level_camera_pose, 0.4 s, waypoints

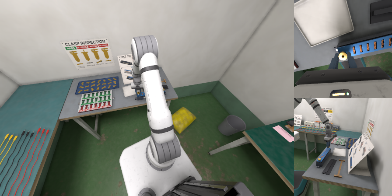R -81 683 626, 0 100 0, 100 0 6, 27. Camera 766, 0 77 64, 100 0 0
R480671407500600500600500506027

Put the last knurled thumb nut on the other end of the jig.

R480673407499600500589500454021
